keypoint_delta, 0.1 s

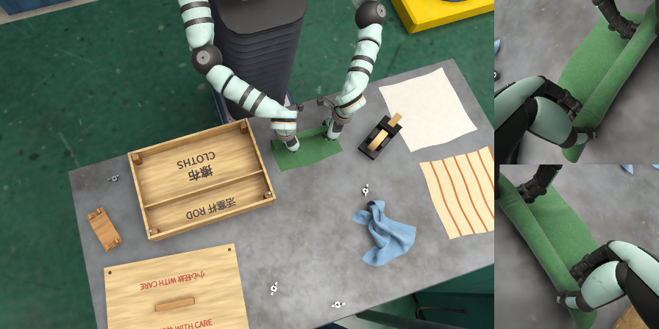R 150 1196 477, -15 88 45, 51 45 -73, 17, tips 15 21 105, 17 52 106, 4 49 106. L 283 1197 520, -14 88 45, -2 -46 89, 16, tips 14 -21 105, 17 -52 106, 3 -48 106. Base. Camera 2091, 1 95 31, 100 -1 0

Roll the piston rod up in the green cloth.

R501505499507506488492493510t500522493i499486495m500492497 L500505498501506488500493514t500480494i500514495m501507497 B500500500
